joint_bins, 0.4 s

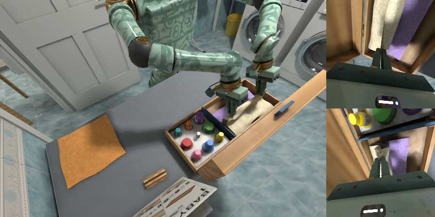R joints 97 17 -101 77 -133 80 -46, 632 -74 891, 38 0 -92, -92 1 -38, 6. L joints 95 21 -98 79 91 -83 -3, 634 108 888, 38 2 -93, -93 0 -38, 5. Torso joints 284. Base. Camera 789 -468 1422, -52 27 -81, 56 83 -8

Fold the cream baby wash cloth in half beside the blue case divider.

123 133 124 145 118 126 144 17 123 133 124 144 118 130 141 10 128 128 128 128
